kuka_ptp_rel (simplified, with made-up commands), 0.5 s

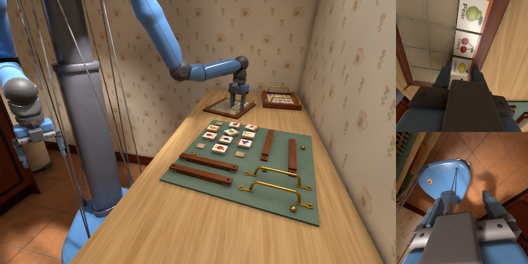R joints -4 -47 136 0 -90 4, 159 -210 836, 0 0 -100, 0 -100 0, 94. L joints 74 19 79 0 -98 32, 208 673 831, 0 0 -100, 96 28 0, 47. Torso joints 711. Base. Camera 945 -206 1233, -69 57 -44, 63 77 0

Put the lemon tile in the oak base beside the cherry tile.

R: PTP_REL {A1 -0.11, A2 0.00, A3 0.01, A4 -0.01, A5 -0.01, A6 0.11}
L: PTP_REL {A1 -0.02, A2 0.10, A3 -0.61, A4 0.01, A5 0.41, A6 0.02}
L: GRIP(62.3)
